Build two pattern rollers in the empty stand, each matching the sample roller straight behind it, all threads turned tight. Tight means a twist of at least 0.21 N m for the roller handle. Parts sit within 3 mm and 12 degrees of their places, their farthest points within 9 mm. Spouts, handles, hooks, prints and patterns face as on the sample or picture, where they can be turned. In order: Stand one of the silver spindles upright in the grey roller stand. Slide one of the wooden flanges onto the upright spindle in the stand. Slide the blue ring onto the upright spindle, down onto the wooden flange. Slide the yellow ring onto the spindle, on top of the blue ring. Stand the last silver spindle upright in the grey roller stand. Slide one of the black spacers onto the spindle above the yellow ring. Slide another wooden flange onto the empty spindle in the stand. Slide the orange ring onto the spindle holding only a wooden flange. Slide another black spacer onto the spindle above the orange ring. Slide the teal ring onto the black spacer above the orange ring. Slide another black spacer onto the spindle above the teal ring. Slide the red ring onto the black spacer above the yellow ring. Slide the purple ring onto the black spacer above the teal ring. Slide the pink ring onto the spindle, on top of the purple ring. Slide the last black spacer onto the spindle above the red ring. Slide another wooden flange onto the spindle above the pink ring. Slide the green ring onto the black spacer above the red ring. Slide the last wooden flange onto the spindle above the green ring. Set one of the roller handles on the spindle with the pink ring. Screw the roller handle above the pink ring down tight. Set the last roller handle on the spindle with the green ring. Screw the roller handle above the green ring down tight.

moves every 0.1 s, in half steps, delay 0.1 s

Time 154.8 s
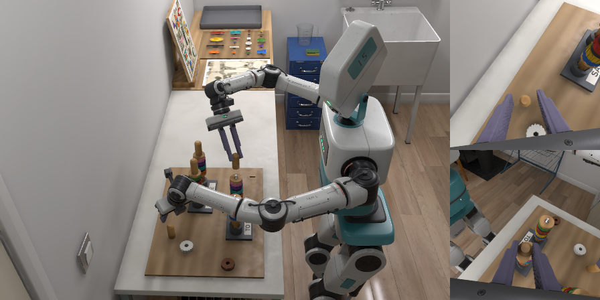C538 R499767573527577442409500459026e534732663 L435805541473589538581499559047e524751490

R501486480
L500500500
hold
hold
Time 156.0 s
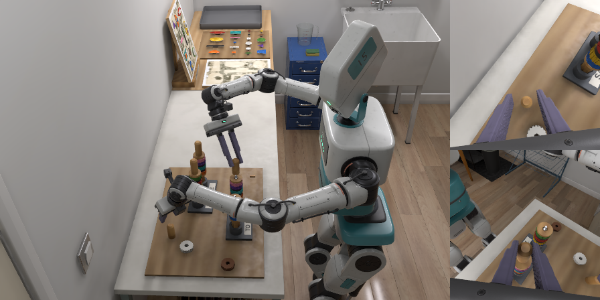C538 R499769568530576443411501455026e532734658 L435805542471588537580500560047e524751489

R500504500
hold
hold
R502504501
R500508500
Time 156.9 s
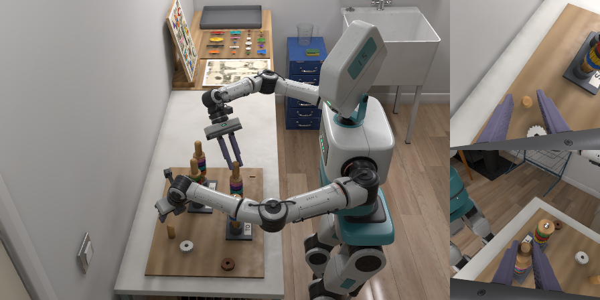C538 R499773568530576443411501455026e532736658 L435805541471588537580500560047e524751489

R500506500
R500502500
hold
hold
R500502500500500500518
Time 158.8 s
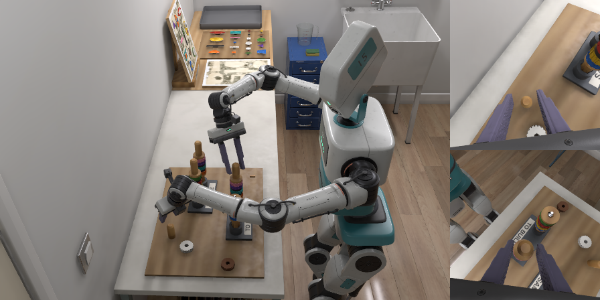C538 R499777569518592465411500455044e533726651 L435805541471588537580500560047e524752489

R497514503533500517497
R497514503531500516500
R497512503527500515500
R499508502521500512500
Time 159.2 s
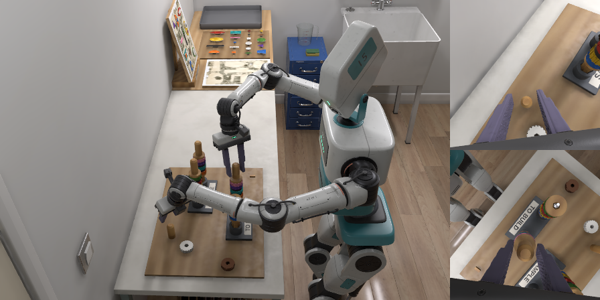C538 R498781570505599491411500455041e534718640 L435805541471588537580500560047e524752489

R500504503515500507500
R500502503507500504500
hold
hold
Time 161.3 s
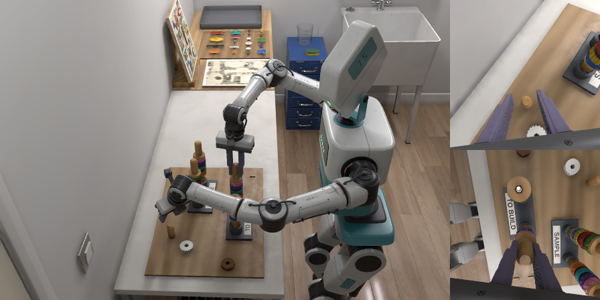C538 R498782570501600500413500549027e537711634 L435805542471588537580500560047e524752489

R500502500500602503500e515474492
R500502500500602503500
R497502500502602501500
R497502500502602501500
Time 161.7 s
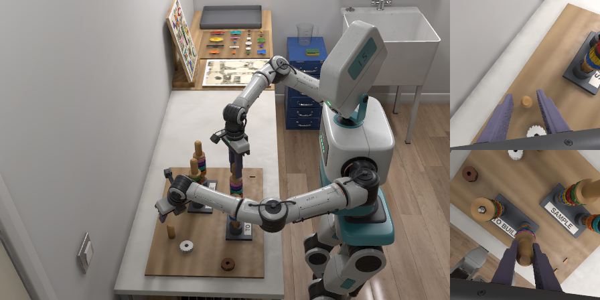C538 R498782570500600500462500592027e539708633 L435805541471588537580500560047e524752489

R499502502502602501500
R499502502502602501500e517474483
R499502502502602501500
R499502502502600501500
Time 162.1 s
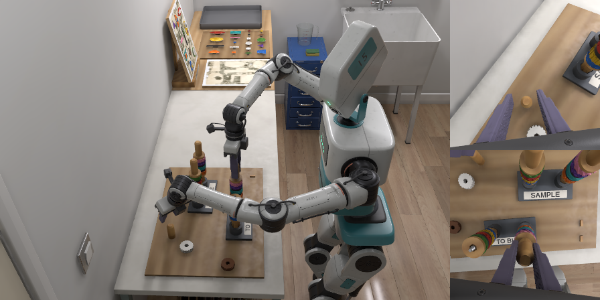C538 R498782570500600499537501593027e542703631 L435805542471588537580500560047e524751489

R499502502503600500500
R499502502503602500500
R499502502503602500500e512490486
R500502503503602500500
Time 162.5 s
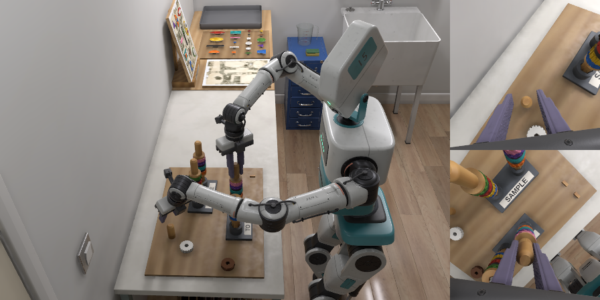C538 R498782570500600499591500541027e545699627 L435805542471588537580500560047e524751489

R500502503503594500500
R500502503503558500500
R502502501503520500500
hold
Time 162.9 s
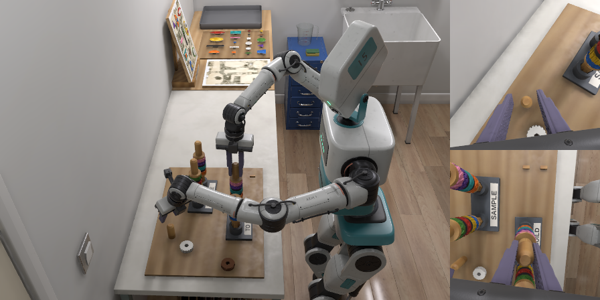C538 R498782570500600499598500478027e548697624 L435805541471588537580500560047e524751489

hold
R500502503503500500510
hold
hold
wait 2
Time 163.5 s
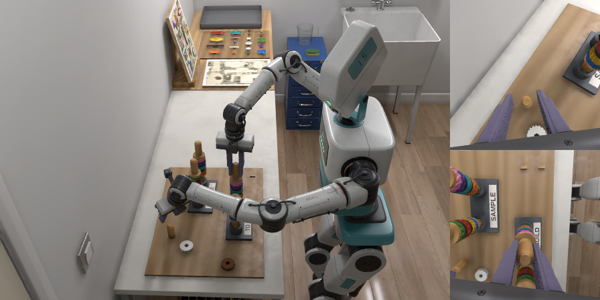C538 R498782570500600500597500478035e548697624 L435805541471588537580500560047e524751489

hold
R500500497500492500500
R500500497500456500500
R500500500500418500500
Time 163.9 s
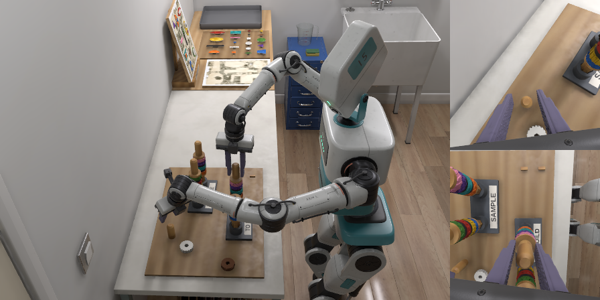C538 R498782570500600500598500480037e548697624 L435805542471588537580500560047e524751489

R499500502500400500500
R500500500500396500500
R500500500500396500500
R500500500500396500500
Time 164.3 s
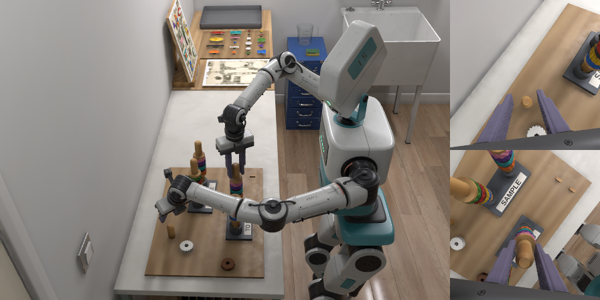C538 R498782570500600500588500547037e544701628 L435805542471588537580500560047e524751489

R500500500500396500500
R500500500500396500500
R500500500500396500500
R500500500500396500500e489518509
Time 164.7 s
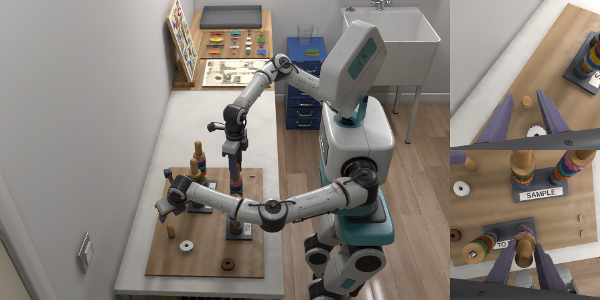C538 R498782570500600500519500598037e539707633 L435805542471588537580500560047e524751489

R500500500500396500500
R500500500500396500500
R500502500500396500500
R500500500500396500500
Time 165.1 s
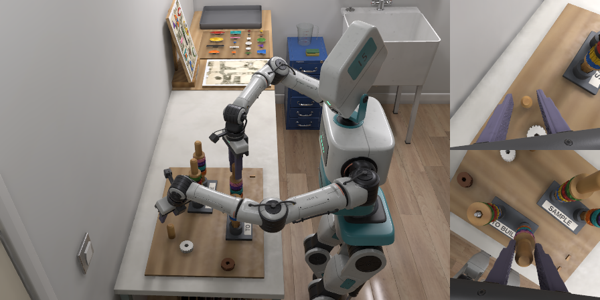C538 R498782570500600500452500588037e538710634 L435805541471588537580500560047e524752489

R500500500500396500500e491516505
R500500500501396498500
R500500500500396500500
R500502500500396500500
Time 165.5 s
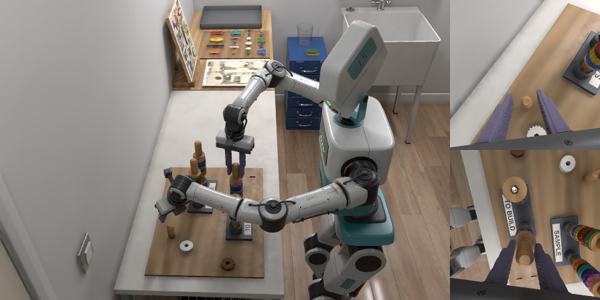C538 R498782570500600500402500518037e535716636 L435805542471588537580500560047e524751489

R500500500500396500500
R500500500500396500500e494512501
R500500500500396500500
R500500500500396500500
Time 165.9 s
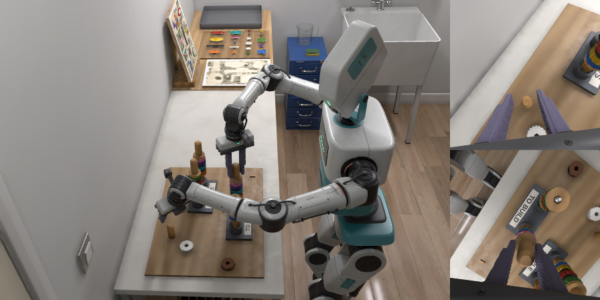C538 R498782570500600500418500443037e533719637 L435805542471588537580500560047e524752489

R500500500501396498500
R500500500500396500500
R500502500500396500500
R500500500500396500500
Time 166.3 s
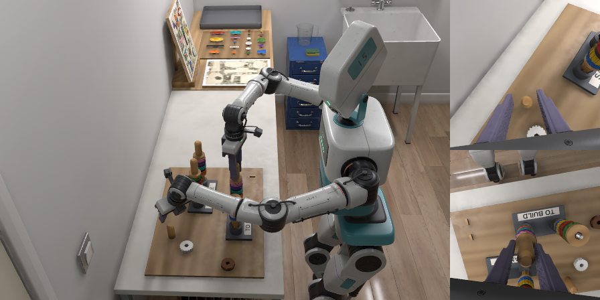C538 R498782570500600500473500404037e532722637 L435805542471588537580500560047e524752489

R500500500500396500500e495508496
R500500500500402500463
R500500500500434500500
R500500500500468500500
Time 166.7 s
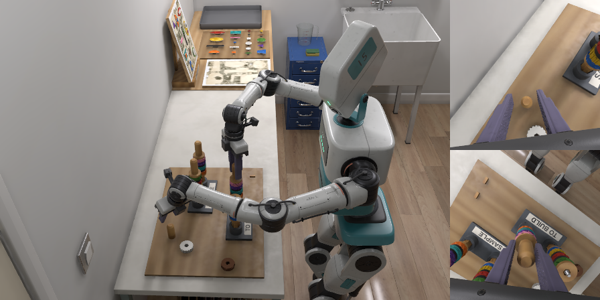C538 R498782570500600500547500412037e531724637 L435805542471588537580500560047e524751489

R500500500502494501500
R500500500502510501500
R499500502500526500500
R499500502500542500500
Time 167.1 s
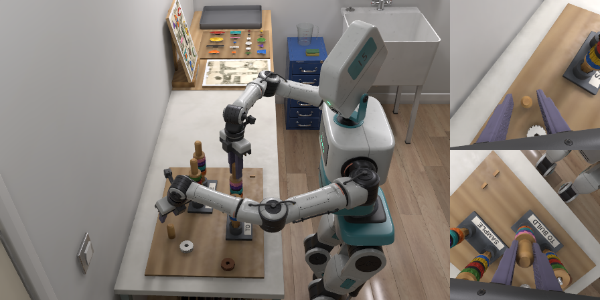C538 R498782570500600500556500417027e531725637 L435805541471588537580500560047e524751489

R500500500500568500500
R500500500502594501500
R500500500502604501500e507482498
R499500502500606500500
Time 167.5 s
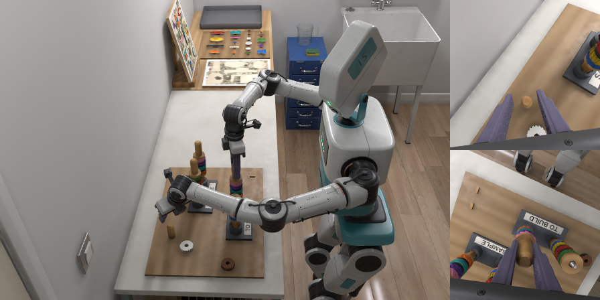C538 R498782570500600500500500400027e532722637 L435805541471588537580500560047e524752489

R499500502500606500500
R499500502502606501500
R499500502502608501500
R499500502502608501500e508478496
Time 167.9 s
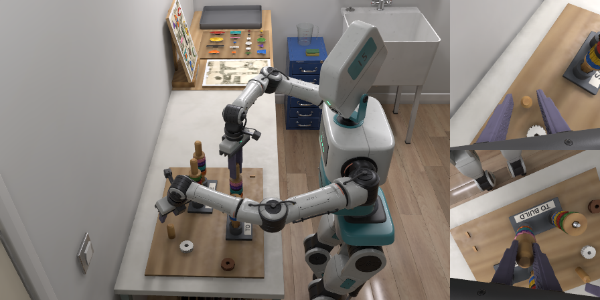C538 R498782570500600500436500423027e533720637 L435805542471588537580500560047e524752489

R499500502502606501500
R499500502502606501500
R500500500503606500500
R500500500503606500500
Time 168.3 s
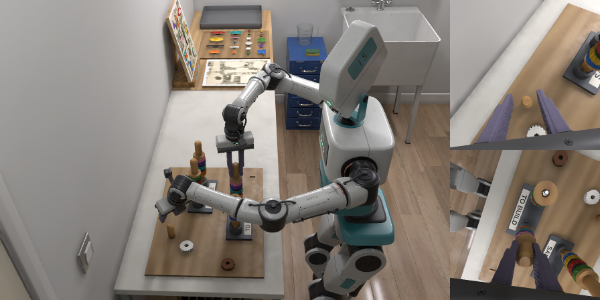C538 R498782570500600499400500504027e534716636 L435805542471588537580500560047e524751489

R502500501502606501500e512476492
R500500503502608501500
R500500503501608498500
R499500502501606498500
